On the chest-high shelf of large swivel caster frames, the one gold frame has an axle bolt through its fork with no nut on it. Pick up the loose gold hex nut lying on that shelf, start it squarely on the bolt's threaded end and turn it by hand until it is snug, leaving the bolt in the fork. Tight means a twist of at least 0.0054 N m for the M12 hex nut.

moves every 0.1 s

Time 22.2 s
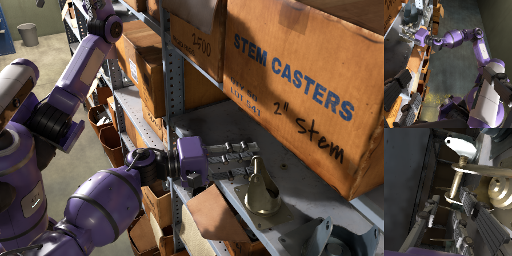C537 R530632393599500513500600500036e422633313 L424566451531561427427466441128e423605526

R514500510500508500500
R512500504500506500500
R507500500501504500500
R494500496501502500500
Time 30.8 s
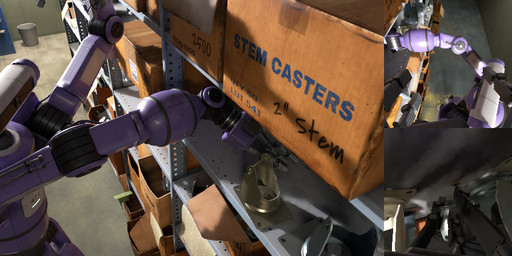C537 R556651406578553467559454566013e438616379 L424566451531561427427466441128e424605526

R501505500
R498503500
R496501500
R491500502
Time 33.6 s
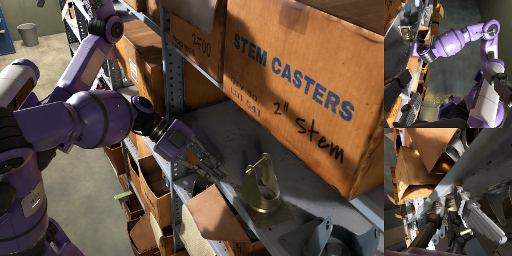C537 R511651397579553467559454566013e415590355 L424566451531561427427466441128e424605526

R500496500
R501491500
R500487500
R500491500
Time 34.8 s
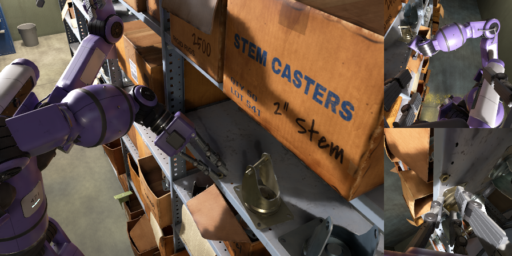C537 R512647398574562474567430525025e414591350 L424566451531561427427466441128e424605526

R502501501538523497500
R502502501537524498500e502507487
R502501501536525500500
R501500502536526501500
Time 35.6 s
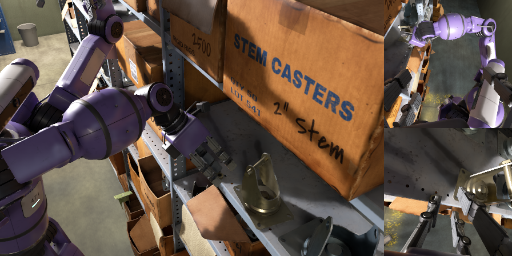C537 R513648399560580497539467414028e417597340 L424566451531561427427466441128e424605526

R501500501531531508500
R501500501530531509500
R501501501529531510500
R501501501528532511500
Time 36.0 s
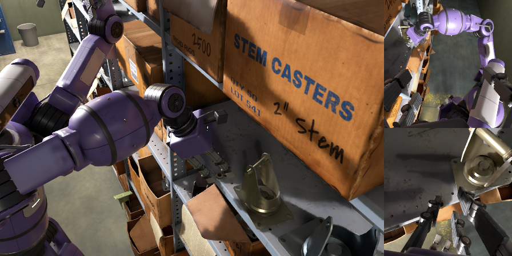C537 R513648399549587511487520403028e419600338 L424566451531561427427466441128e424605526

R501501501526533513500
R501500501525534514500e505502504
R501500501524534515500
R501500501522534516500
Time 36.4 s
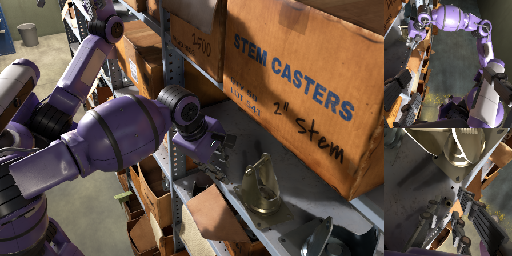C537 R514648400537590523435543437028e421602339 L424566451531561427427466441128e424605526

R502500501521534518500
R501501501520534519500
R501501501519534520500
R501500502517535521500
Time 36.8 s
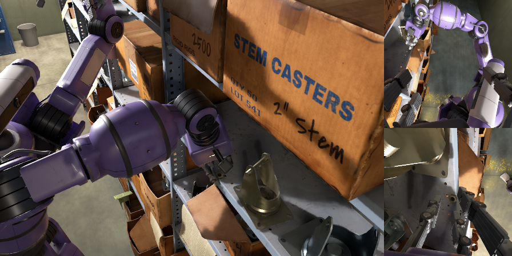C537 R514648400525591534404529493028e424605341 L424566451531561427427466441128e424605526

R501500501515535523500
R501500501514533523500
R501501501513531522500
R501500501509524518500
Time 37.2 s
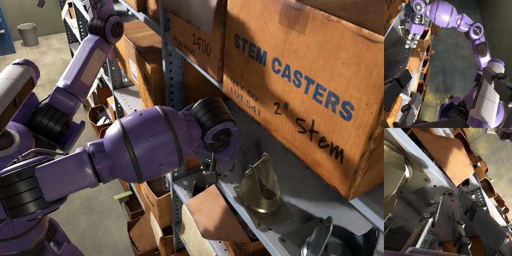C537 R515648401513589544410492543028e428608345 L424566451531561427427466441128e424605526

R501499500506516512500
R500500500503508506500
hold
R500500501500500500500
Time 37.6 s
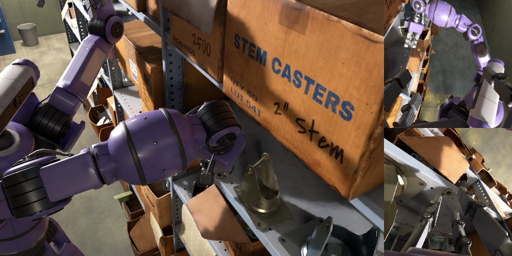C537 R515648401510588546416482552028e430609347 L424566451531561427427466441128e424605526

hold
R501501500
R501505502
R502510504500501500500
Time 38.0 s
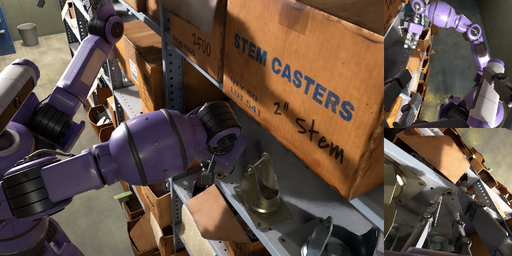C537 R515649401510588546416483552028e430610347 L424566451531561427427466441128e424605526

R502512505
R501511505
R501508504
R501505503
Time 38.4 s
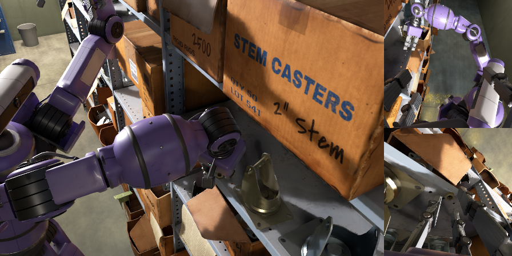C537 R516654403510588546417482553028e431611347 L424566451531561427427466441128e424605526

R500503502
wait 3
R500500500500500500486
hold
hold
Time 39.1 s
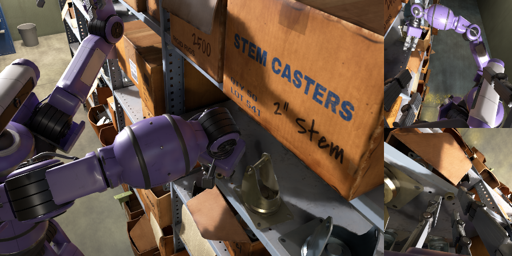C537 R516654404511588546417483553028e431611346 L424566451531561427427466441128e424605526

hold
hold
hold
R500499500
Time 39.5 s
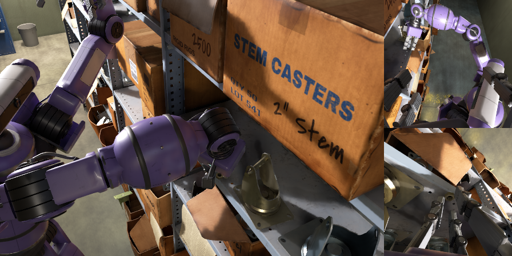C537 R516654404511588546417483553016e431611347 L424566451531561427427466441128e424605526

R499496500500500500496
R499493500
R499492499
R499494499
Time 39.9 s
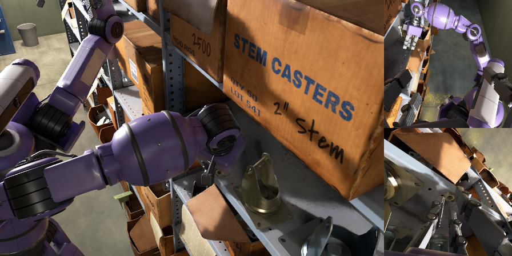C537 R515651403511588546417483553016e430610347 L424566451531561427427466441128e424605526

hold
hold
hold
hold
R498500492e496497496
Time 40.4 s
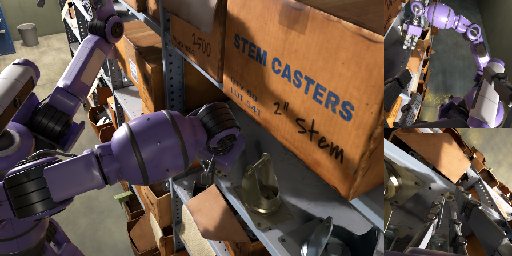C537 R515651403511588546417483553016e430610347 L424566451531561427427466441128e424605526

R496500483500498498500
R494499476500491492500
R493501473500484486500
R495500475499476480500
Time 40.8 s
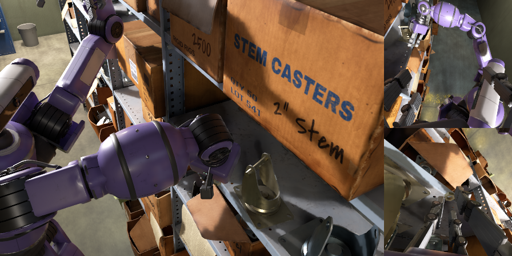C537 R513651394515587547409493541016e425609337 L424566451531561427427466441128e424605526

R496499480498471475500
R497497484497470472500
R499494486496470471500
R501491486495470471500
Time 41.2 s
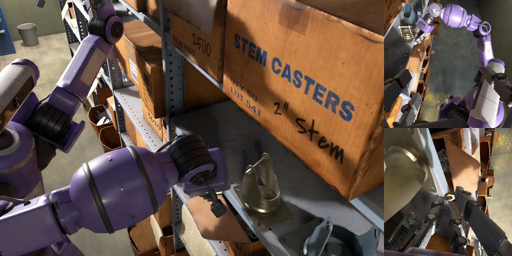C537 R512650386528580553406535497016e418613322 L424566451531561427427466441128e424605526

R503489486494471470500
R504488487492472469500
R503488487491473469500
R503488487490475468500
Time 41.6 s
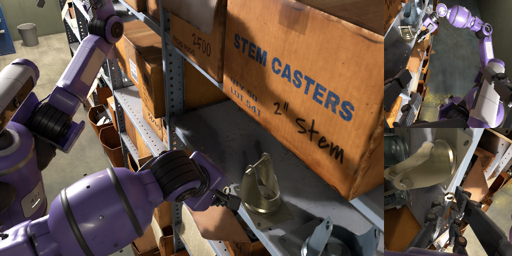C537 R513645381538572558436566460016e413619312 L424566451531561427427466441128e424605526

R503488487488476467500e488510483
R503488487487476467500
R503487487486477467500
R504488487485479467500
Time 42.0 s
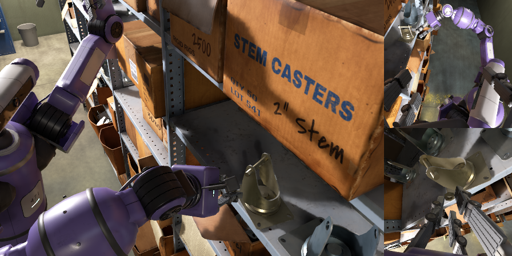C537 R514639375550561561494573432016e408625305 L424566451531561427427466441128e424605526

R504488487484481467500
R504489489484483470500
R505490493486486474500
R508494501491491483500
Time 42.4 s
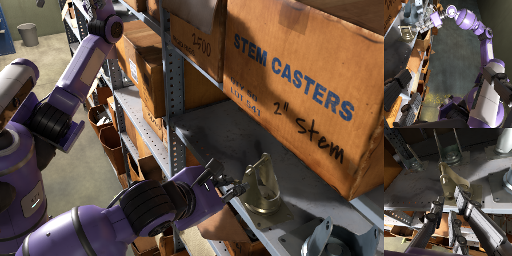C537 R516634369560549563548541423016e406631300 L424566451531561427427466441128e424605526

R511498507496496491500
R510499508
R507500506
R503500504500500500500
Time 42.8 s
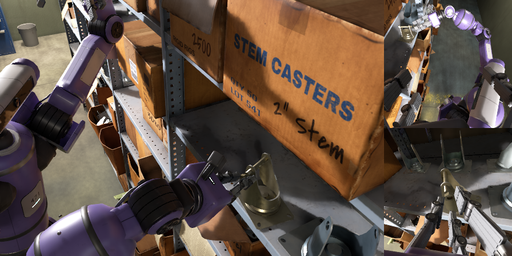C537 R520633372561546564554535423016e409632302 L424566451531561427427466441128e424605526

hold
hold
hold
hold
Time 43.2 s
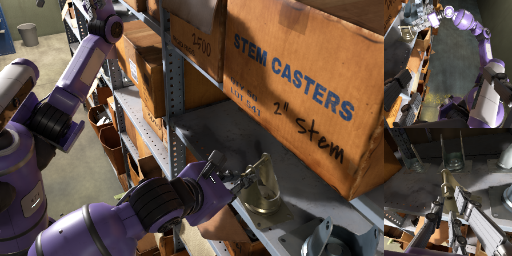C537 R521633372561546564554534423016e409632302 L424566451531561427427466441128e424605526

hold
R499501502
R499501504500501500500
R501500504
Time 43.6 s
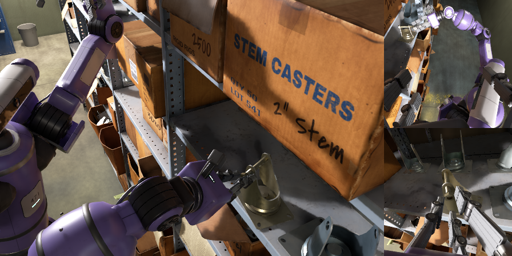C537 R520633373562546563553534423016e409632302 L424566451531561427427466441128e424605526

R502500504
R502500503500500501500
R502500502
R501500501505500505500
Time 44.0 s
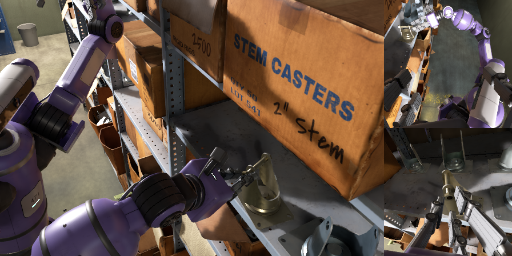C537 R521633375561547564553536423016e410632303 L424566451531561427427466441128e424605526

R500500501511500511500
R501499500517500517500
R501499499521500522500
R501499499523500523500
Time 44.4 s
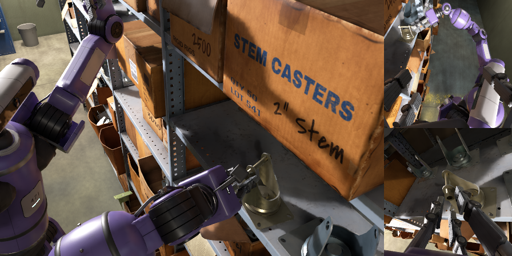C537 R521633374548543577538569438016e415635305 L424566451531561427427466441128e424605526

R501499500523500524500e512510507
R502499500523501524500
R502500500523501524500
R501500499523500524500
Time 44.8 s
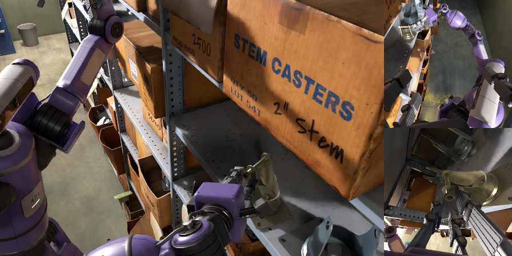C537 R522632374535527590506595469016e420641308 L424566451531561427427466441128e424605526

R501500499523500524500
R502501499523500524500
R502501499523501524500
R502501499523501524500
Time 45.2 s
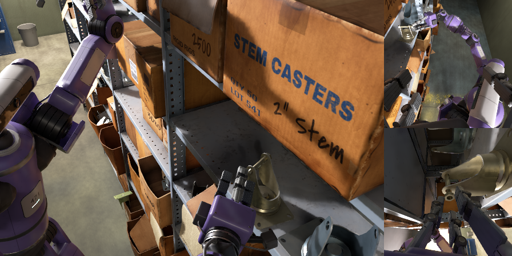C537 R522632374529504596470595505016e423650308 L424566451531561427427466441128e424605526

R501501499523500524500
R501502499523500524500
R501502500522500524500
R501502500522500524500
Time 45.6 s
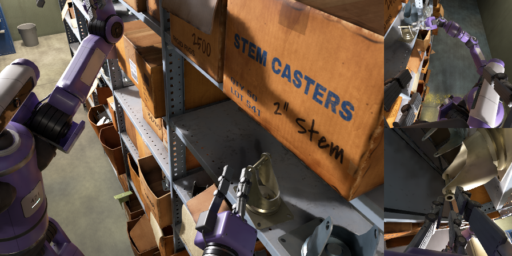C537 R523632373532480593439571536016e422660305 L424566451531561427427466441128e424605526

R501502499523500524500e490517491
R501502499523500524500
R501502499522500524500
R500503500523500524500
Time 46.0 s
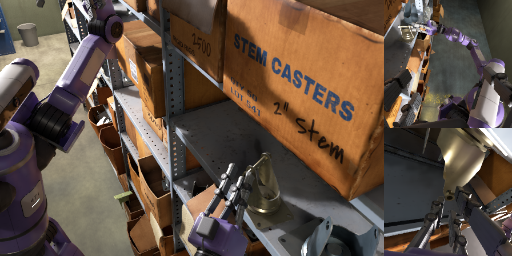C537 R523633373543461581421527555016e417668302 L424566451531561427427466441128e424605526

R500503500523500524500
R500503500523499524500
R500503500523499524500
R500503500522499524500
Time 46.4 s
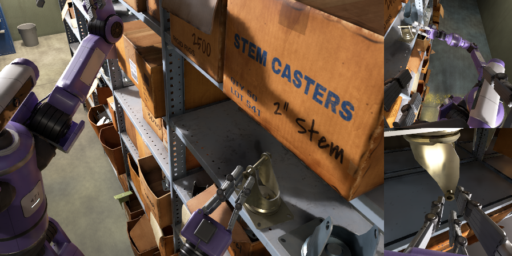C537 R524633373559453565420475555016e412679299 L424566451531561427427466441128e424605526

R499503501522499524500
R499503501523500524500
R499503502523500524500
R499503502523500523500
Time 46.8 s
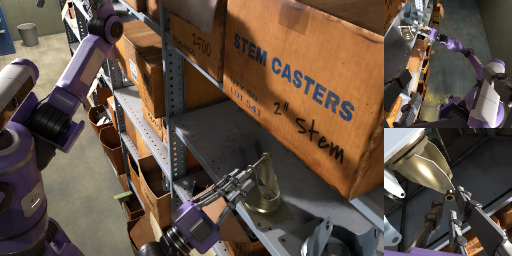C537 R523634373576458549438431537016e411696304 L424566451531561427427466441128e424605526

R499503502523500522500
R500503500519500518500
R500502500513500513500
R500502498507500507500
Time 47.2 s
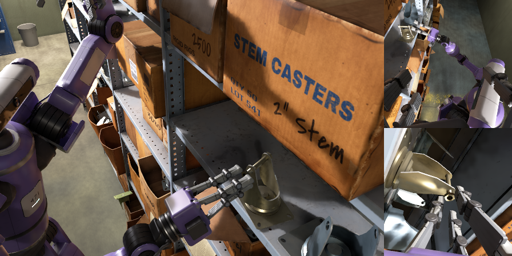C537 R523634373586467540458411517016e416714322 L424566451531561427427466441128e424605526

R499502498
hold
R499501499
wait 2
R499501499499501500512
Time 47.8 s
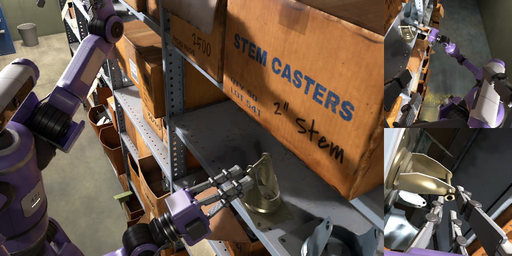C537 R523634373586467539458410515016e417715323 L424566451531561427427466441128e424605526

hold
hold
hold
hold
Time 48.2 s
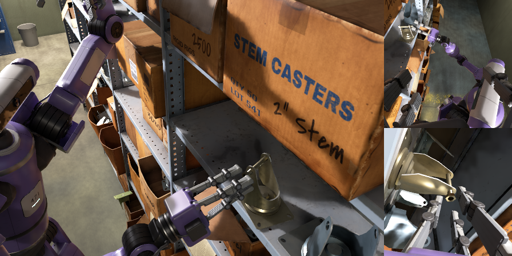C537 R523635373586467539459410516029e416716324 L424566451531561427427466441128e424605526

R500499500
R500499501495499498500
R501498501490497495500e495483478
R501498499487496492500e494477473
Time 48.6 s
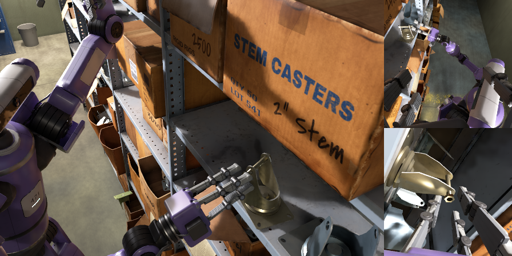C537 R523634373584467543455414522028e416712319 L424566451531561427427466441128e424605526

R501499499485496492500e492471469
R501498500485496492500
R500497500485496492500e487444459
R501499497486498493500e491459474
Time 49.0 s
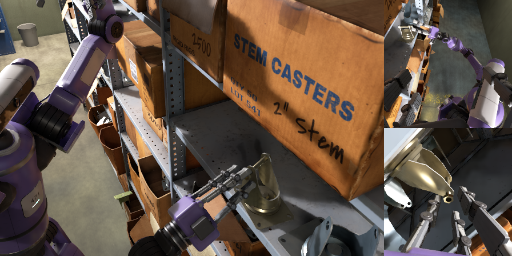C537 R523633373577468556442427537028e411694303 L424566451531561427427466441128e424605526

R501498497487499494500
R501498501487498494500e509513512
R501499502487498494500e512518517
R501499501487498494500
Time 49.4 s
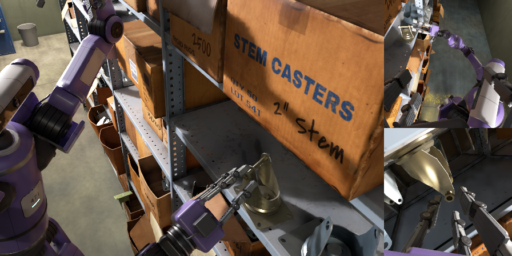C537 R524633373573473563435441549028e414695306 L424566451531561427427466441128e424605526

R500497500486498493500
R499497501477499488500
R499496502466501483500
R499495504461503480500
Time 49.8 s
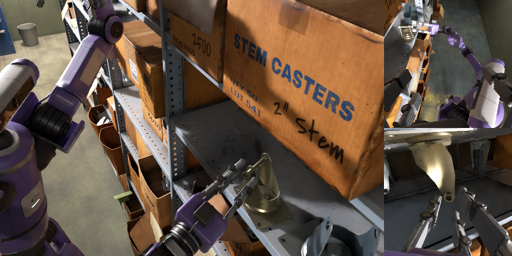C537 R523631373568485572427475563028e418692308 L424566451531561427427466441128e424605526

R499496505460504479500
R498499504463504475500
R497500503468501469500e500496499
R498503503470499467500
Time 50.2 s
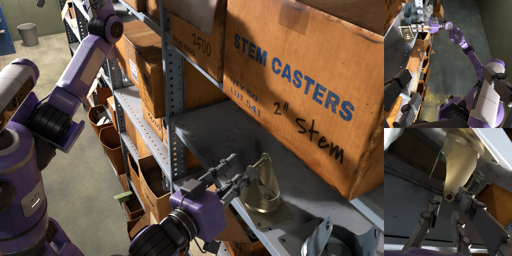C537 R522630375568499573434541563028e419684306 L424566451531561427427466441128e424605526

R498503503470499467500
R498504503470498467500
R498504502469497467500
R499504502469497468500
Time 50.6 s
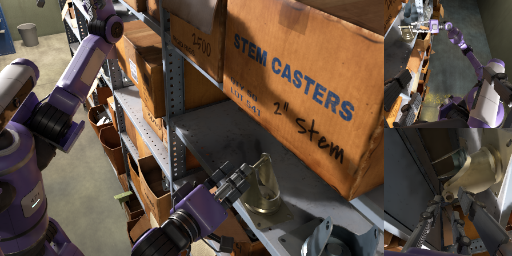C537 R522632376566499575462586534028e421687309 L424566451531561427427466441128e424605526

R500504501469498468500
R501505501468498468500
R501504500469499469500e501496500
R500502500479499479500e500497498
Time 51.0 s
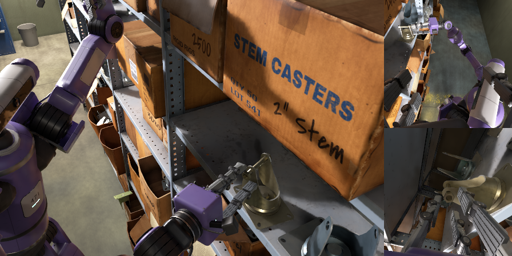C537 R522634377564504577509599487028e422687310 L424566451531561427427466441128e424605526

hold
R500501499499500499500
hold
hold
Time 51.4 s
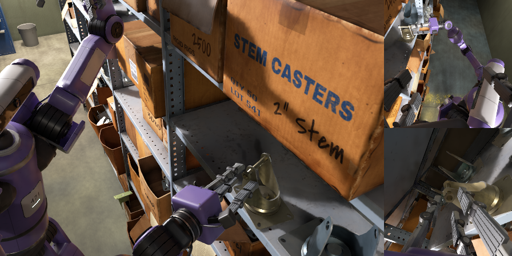C537 R522634376564506576522594474028e422687310 L424566451531561427427466441128e424605526

R500501501e495492493
Re489481484
Re487475481
Re487474482
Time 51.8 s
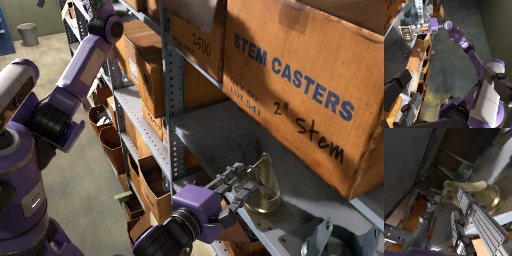C537 R522634377564506576522594474028e418680305 L424566451531561427427466441128e424605526

Re488474484
Re489474487
Re490477490
hold
